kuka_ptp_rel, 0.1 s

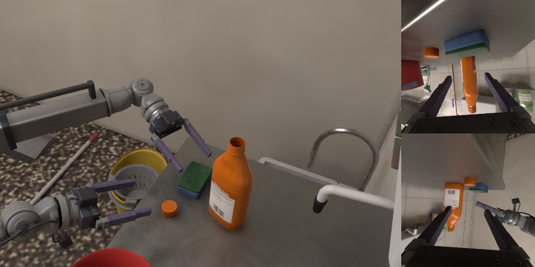R joints -17 35 41 -24 -16 24, 733 6 103, 95 17 -26, -17 99 0, 80. L joints 10 169 211 72 -81 -87, 896 90 91, 32 -90 -31, 94 34 0, 80. Torso joints 576. Camera 637 -559 793, 29 69 -66, 94 -35 5

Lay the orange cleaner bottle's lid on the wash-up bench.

END
